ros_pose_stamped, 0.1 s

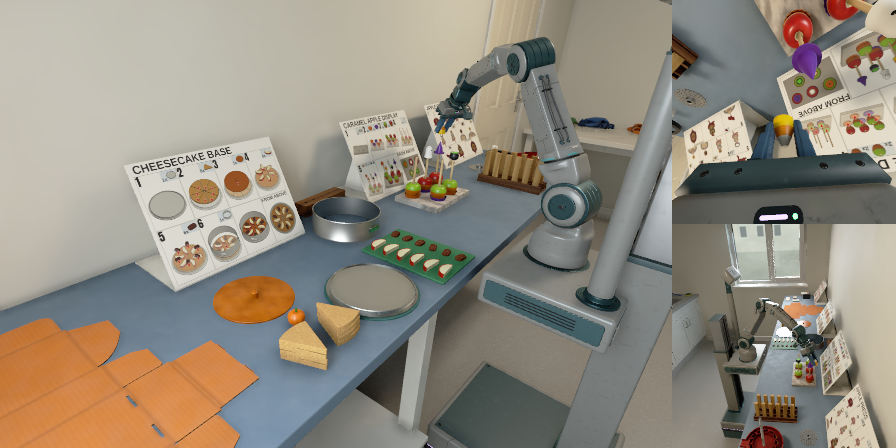R 621 -314 225, 48 -23 -84, 43 90 0, 26. Base. Camera -162 1148 544, 61 -68 -42, -73 -68 3
pose: {position: {x: 0.6214, y: -0.3136, z: 0.2247}, orientation: {x: 0.211, y: 0.937, z: -0.063, w: 0.271}}
gripper: {position: 0.0256}
base: {forward: 0.0000, left: 0.0000, turn_left: 0.000}

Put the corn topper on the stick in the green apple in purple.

pose: {position: {x: 0.5881, y: -0.2649, z: 0.2279}, orientation: {x: 0.211, y: 0.938, z: -0.063, w: 0.268}}
gripper: {position: 0.0000}
